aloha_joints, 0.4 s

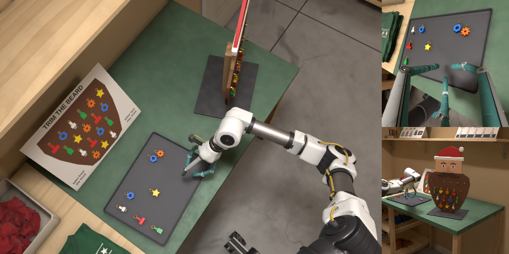R joints 24 43 -30 99 -110 74 -61, 508 -114 74, 17 50 -85, 0 -86 -51, 37, tips 0 -25 200, 22 13 200, -22 12 199. Torso joints 500. Base. Camera 195 87 1415, 31 -23 -93, -66 -75 -3
[0.412, 0.752, -0.528, 1.719, -1.911, 1.291, -1.069, 0.21, 0.000, -0.025, 0.200, 0.022, 0.013, 0.200, -0.022, 0.012, 0.199, 0.500, 0.000, 0.000, 0.000]

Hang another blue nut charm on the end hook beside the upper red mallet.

[0.744, 0.408, -0.736, 1.430, -2.137, 1.541, -0.825, 0.21, 0.000, -0.025, 0.199, 0.022, 0.013, 0.200, -0.022, 0.012, 0.199, 0.500, 0.000, 0.000, 0.000]
